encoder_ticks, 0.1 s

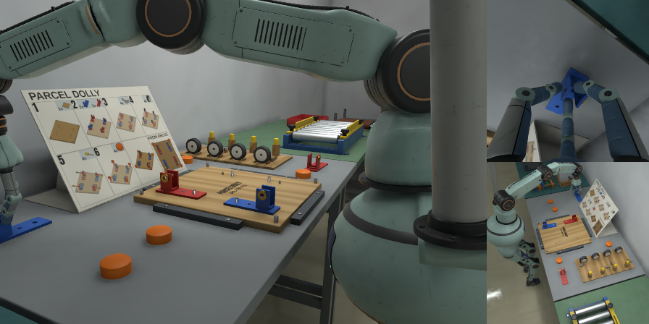R joints -22 65 39 -3 68 23, 625 266 851, 0 1 -100, 100 0 0, 22, tips 0 -19 147, 17 10 147, -17 10 146. Torso joints 273. Base. Camera -43 635 1114, 41 -88 -24, -90 -43 2
1796,2787,2494,2017,2827,2309,22,0,-19,147,17,10,147,-17,10,146,273,0,0,2048

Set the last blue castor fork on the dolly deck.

1796,2794,2495,2017,2818,2309,14,0,-14,147,12,7,147,-13,8,146,273,0,0,2048
